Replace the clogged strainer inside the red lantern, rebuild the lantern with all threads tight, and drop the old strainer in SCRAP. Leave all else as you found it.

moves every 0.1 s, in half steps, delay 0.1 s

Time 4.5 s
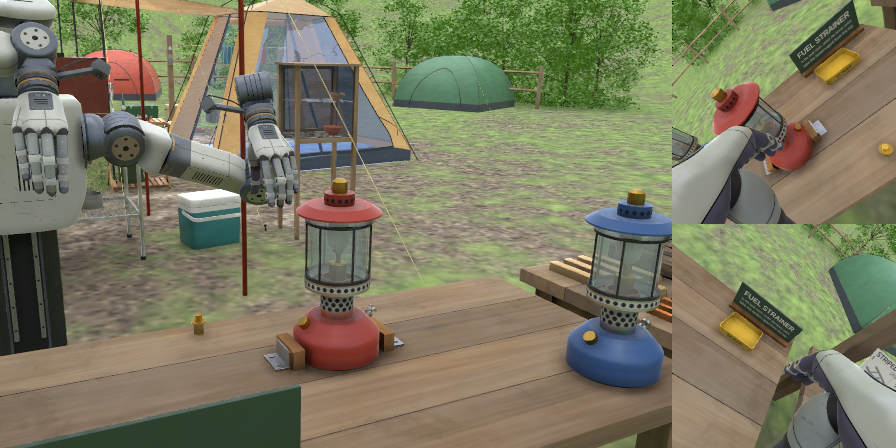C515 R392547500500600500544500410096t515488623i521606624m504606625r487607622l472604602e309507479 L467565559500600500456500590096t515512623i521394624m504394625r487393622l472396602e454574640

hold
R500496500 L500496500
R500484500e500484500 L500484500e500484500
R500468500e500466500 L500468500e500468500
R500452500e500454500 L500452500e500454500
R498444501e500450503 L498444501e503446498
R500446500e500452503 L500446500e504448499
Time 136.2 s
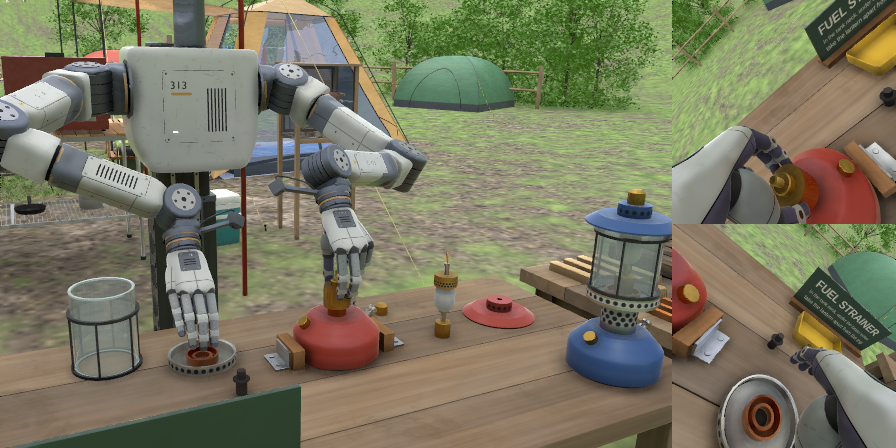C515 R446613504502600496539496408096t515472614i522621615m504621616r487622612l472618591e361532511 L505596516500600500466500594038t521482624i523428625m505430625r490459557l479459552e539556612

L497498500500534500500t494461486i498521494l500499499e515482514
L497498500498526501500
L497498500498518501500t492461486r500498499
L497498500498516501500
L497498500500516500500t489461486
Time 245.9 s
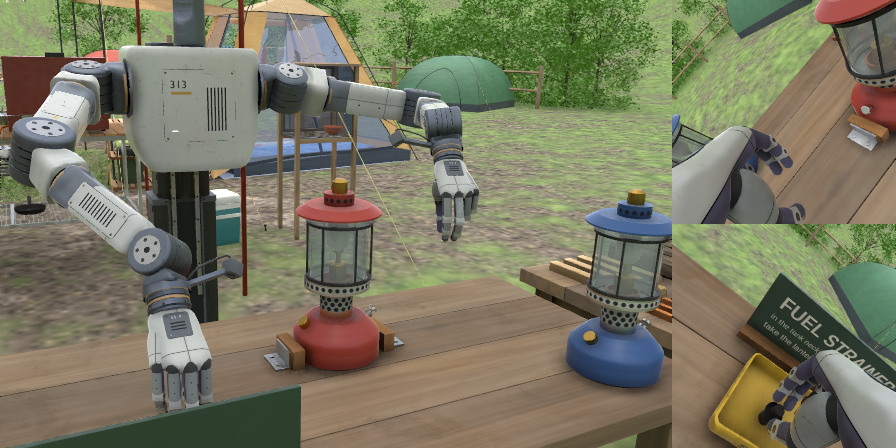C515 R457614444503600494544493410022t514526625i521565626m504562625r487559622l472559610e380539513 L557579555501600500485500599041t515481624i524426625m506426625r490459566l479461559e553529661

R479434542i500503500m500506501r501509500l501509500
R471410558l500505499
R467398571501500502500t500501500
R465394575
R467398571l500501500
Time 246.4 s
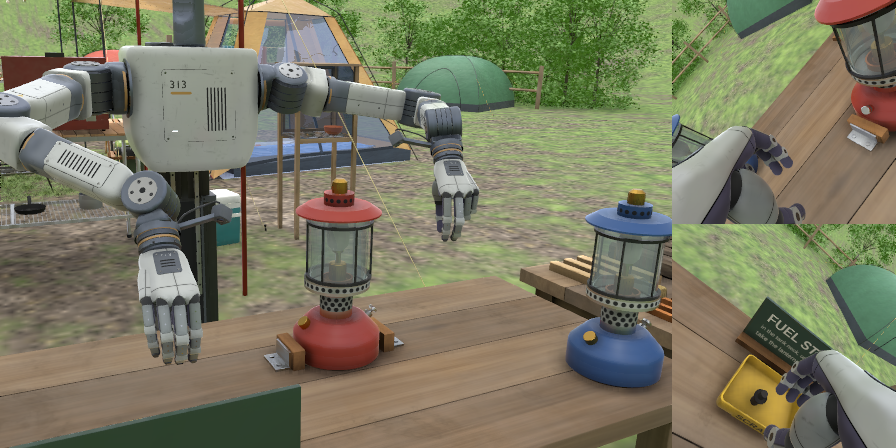C515 R449592459503600493543492410035t515522625i521572626m504571626r488572622l472573609e360525511 L556579555501600500485500599041t515481624i524426625m506426625r490459566l479461559e553529661

R473416559
R480438544
R488466524
hold
hold
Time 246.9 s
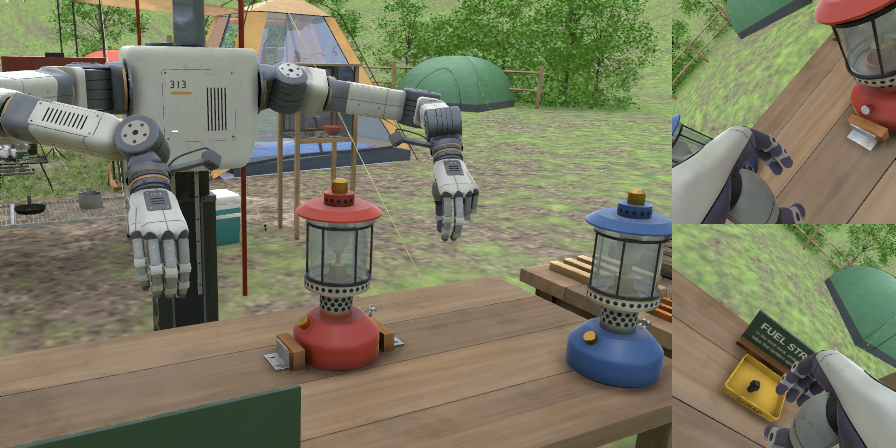C515 R445578469503600493543493410034t515522625i521571626m504571626r488572622l472574609e351519512 L556579555501600500485500599041t515481624i524426625m506426625r490459566l479461559e553529661

R502500499
hold
hold
hold
hold
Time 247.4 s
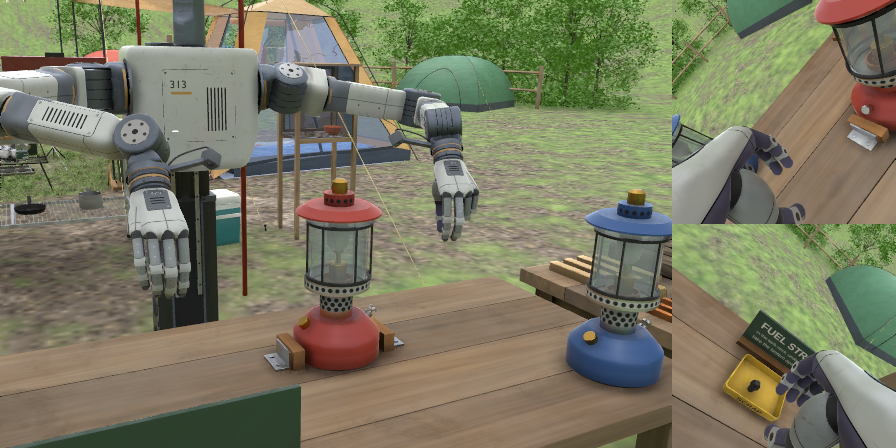C515 R445578468503600494544493410034t515522625i521571626m504571626r488572622l472574609e352518512 L556579555501600500485500599041t515481624i524426625m506426625r490459566l479461559e553529661

hold
hold
hold
hold
hold
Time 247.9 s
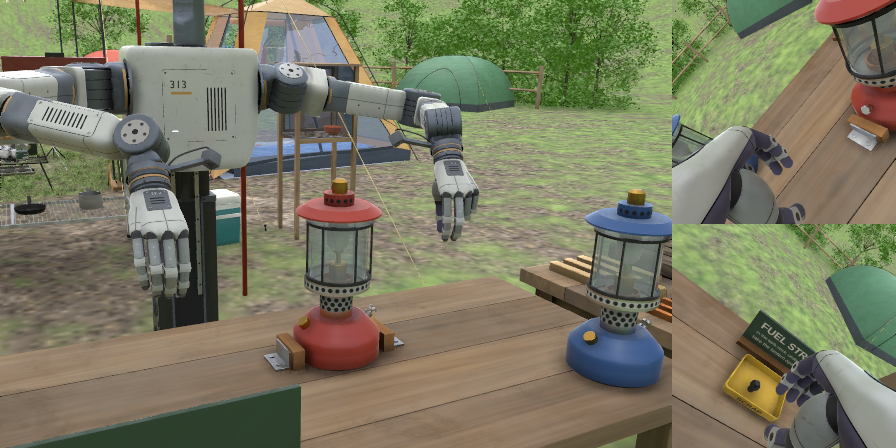C515 R445578468503600494544493410034t515522625i521571626m504571626r488572622l472574609e352518512 L556579555501600500485500599041t515481624i524426625m506426625r490459566l479461559e553529661

done
